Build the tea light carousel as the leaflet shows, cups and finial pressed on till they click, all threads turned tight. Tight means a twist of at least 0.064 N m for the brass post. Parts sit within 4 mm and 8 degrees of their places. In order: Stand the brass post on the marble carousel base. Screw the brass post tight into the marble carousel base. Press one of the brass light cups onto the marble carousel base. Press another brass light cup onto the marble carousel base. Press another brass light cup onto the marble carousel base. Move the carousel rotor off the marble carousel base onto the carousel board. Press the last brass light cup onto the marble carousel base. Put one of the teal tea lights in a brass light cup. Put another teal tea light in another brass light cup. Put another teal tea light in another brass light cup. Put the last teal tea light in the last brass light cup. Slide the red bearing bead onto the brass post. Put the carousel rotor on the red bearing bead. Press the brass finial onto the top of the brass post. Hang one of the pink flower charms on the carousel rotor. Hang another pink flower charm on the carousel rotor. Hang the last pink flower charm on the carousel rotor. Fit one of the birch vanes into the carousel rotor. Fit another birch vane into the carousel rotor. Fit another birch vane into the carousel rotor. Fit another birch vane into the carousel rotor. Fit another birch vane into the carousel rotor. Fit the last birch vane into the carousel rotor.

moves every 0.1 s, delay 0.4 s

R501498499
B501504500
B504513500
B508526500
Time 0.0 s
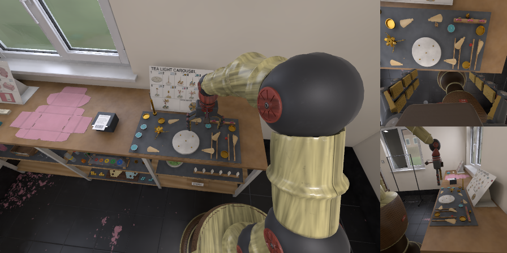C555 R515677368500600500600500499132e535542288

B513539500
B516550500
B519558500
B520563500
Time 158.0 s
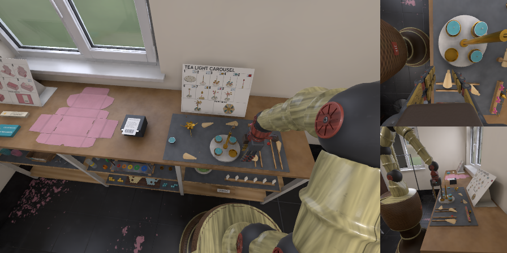C555 R563696340500600501504499600048e552544278

R436502519500504502504
R438501525500504502500
R439501528500504502500
R440500532500505502500
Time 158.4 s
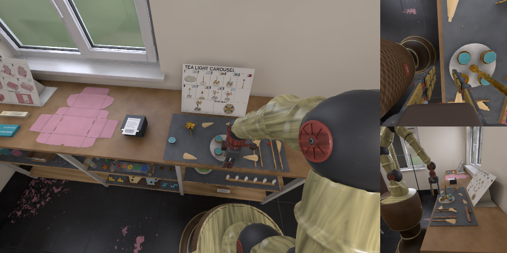C555 R539698335502600500510499599048e544543273

R442500534500505502500
R443500535500504502500
R443500536500504502500
R444500535501504502500
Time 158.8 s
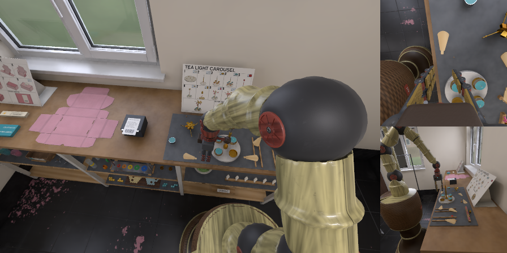C555 R515699345502600500516500599049e535546282

R447500533501504502500
R454500528501504501500
R463500523
R474499516501502501500
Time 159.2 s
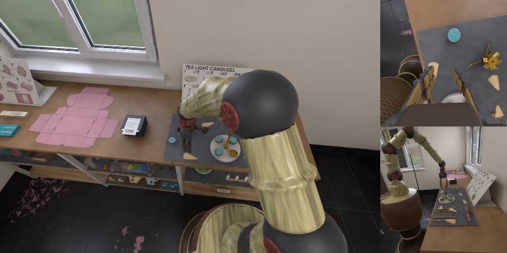C555 R492699359501600499522500597052e524552293

R483499510
R491498505
R497498501500500501500
hold
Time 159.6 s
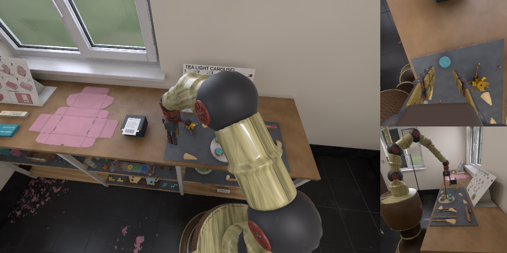C555 R476700369501600500527500596052e514559301

hold
R501499499
hold
hold
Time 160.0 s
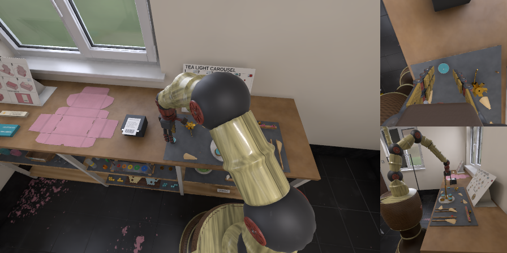C555 R472700371500600500528500596052e512561303

R501505499
R501513499
R501520499
R501520500
R501516499
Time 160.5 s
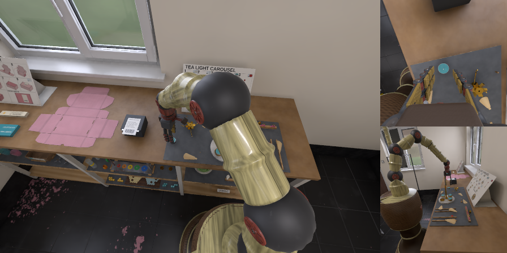C555 R472700371500600500528500596052e512561303

R501510499501500501460
R501504498500500500460
R501500498500500500460
hold
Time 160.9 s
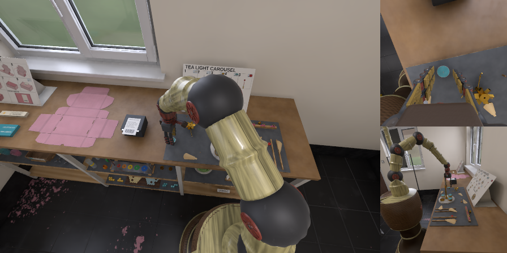C555 R472708371500600500528500596052e510564306

hold
R501498499500500500460
R501498499500500500460
R501499499500500500463
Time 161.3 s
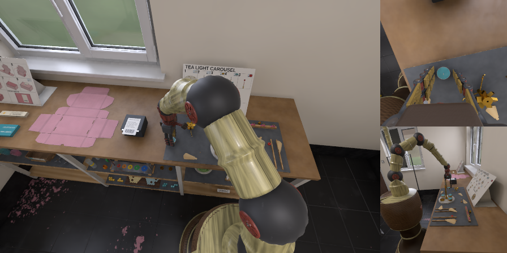C555 R472711371500600500528500596052e509566307

hold
hold
R501497499
R501489499
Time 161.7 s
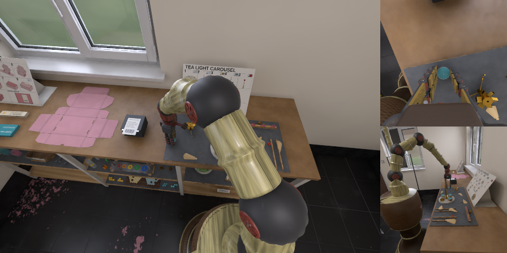C555 R472711371500600500528500596037e509566307

R503479498
R511466493
R523462486
R539470477
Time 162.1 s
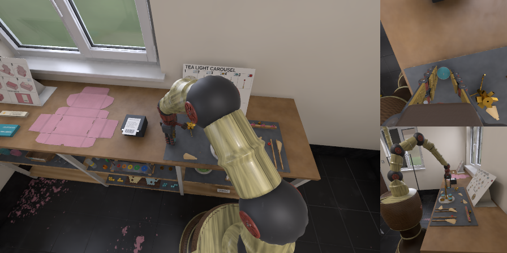C555 R472710371500600500528500596036e509566307

R552486468
R560497463
R561499463
R561499463
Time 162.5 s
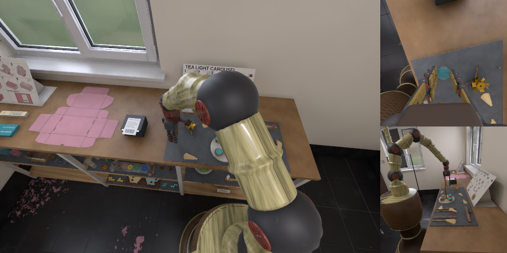C555 R478698368500600500528500596036e514559301

R560498464500500499500
R560498464
R561498463
R562498464
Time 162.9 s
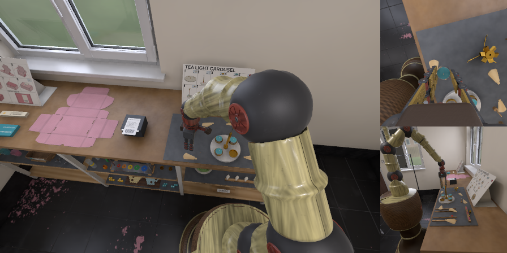C555 R501697354499600500528500596036e526550290

R563498468
R565498480
R566498495
R562500515
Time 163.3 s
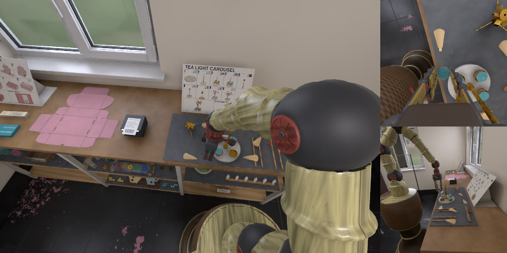C555 R524696340499600501528500596036e537545278

R551503530
R526508535
R503511532
R490510522
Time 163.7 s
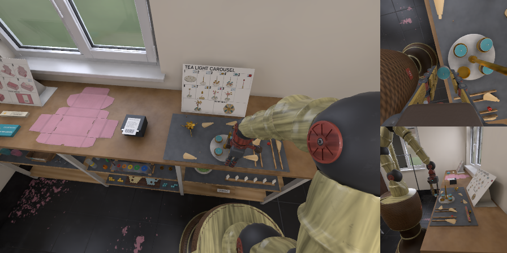C555 R549696335498600500528500596036e546543272

R490506513
R495502506
R499500502
hold
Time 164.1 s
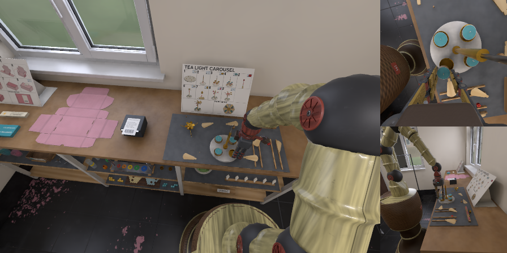C555 R557700346500600499528501596036e549546283

hold
hold
R500500499
R499501498
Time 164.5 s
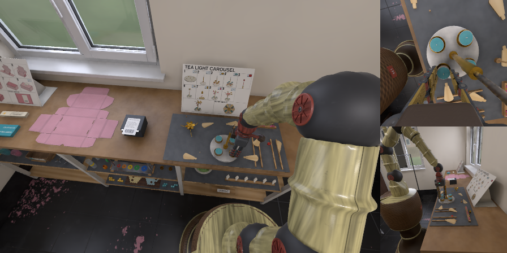C555 R555701349500600500528500596036e549548287

R499503498
R500503499
R501504499
R501504499
R501504499
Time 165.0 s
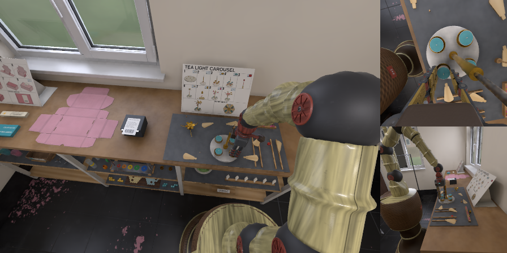C555 R555702349500600500528500596036e549548287

R500504499
R500503499
R501498499
hold
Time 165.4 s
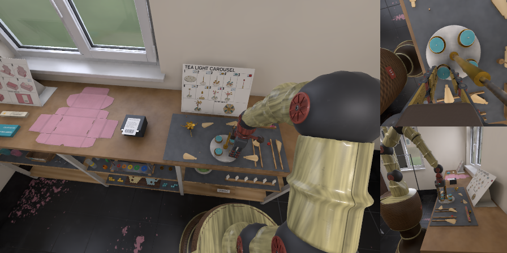C555 R555704349500600500528500596036e549549288

hold
R500499499
hold
hold
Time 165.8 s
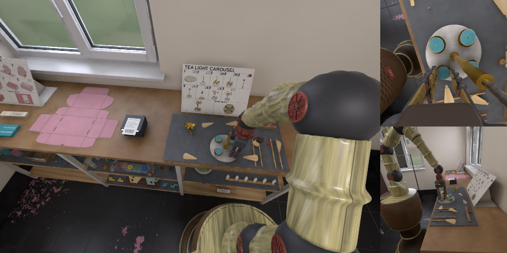C555 R555705349500600500528500596036e549550289

R500499499500500500512
hold
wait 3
R501498499
R501496499
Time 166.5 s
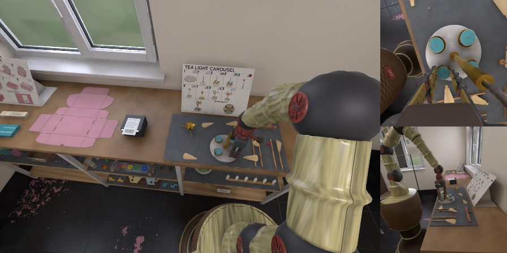C555 R555705349500600500527500596036e549550289

R501488498
R505480495
R517473486
R532475482500499500480
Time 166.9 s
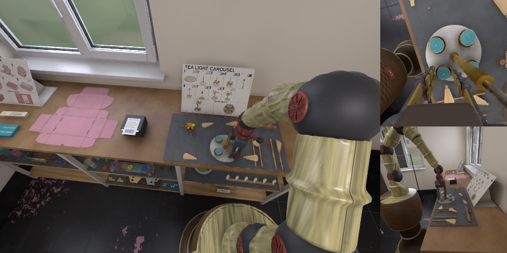C555 R555705349500600500528500596048e549550289

R547486495500497500500
R557498513500496500500
R561506527499495499500
R561509530499495499500
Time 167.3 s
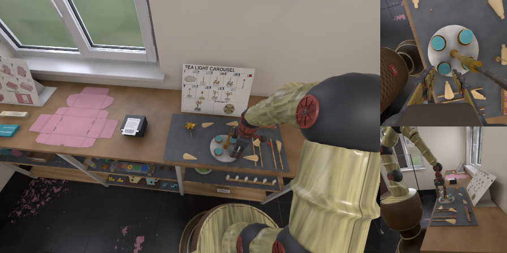C555 R558698347500600500528500596048e550546282

R559509530500495499500
R558508528501495499500
R556507528501495498500
R550509525501495498500
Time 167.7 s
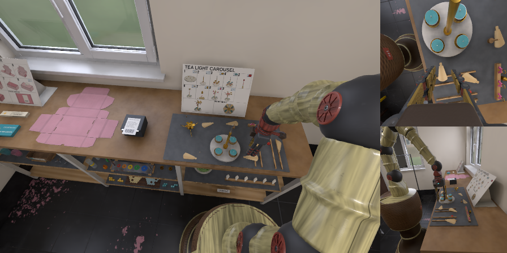C555 R578696350499600500523500597041e558547285

R537514519501496498500
R523518512501497499500
R510516505500498499500
R502511501
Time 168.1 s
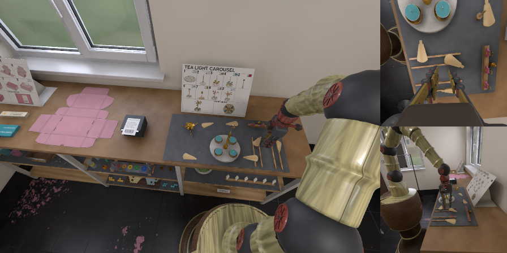C555 R600700362498600500516501599028e569555296

R499504499501499499500
R499501499
hold
hold
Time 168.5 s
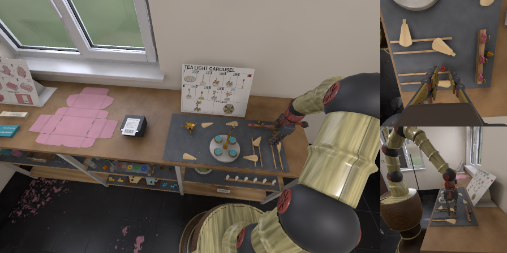C555 R611706367499600499512501599028e576561303

hold
hold
R498498499
R497498499
